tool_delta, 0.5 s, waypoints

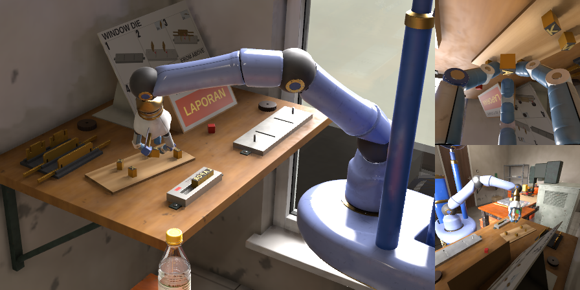R -137 827 1614, 4 87 50, -82 -26 51, 17, tips 0 -17 146, 15 10 146, -12 7 144. Base. Camera 911, 1 45 89, 100 -2 0

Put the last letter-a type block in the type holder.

R511383472528482555485t500504499i496495498m500500500 B500500500
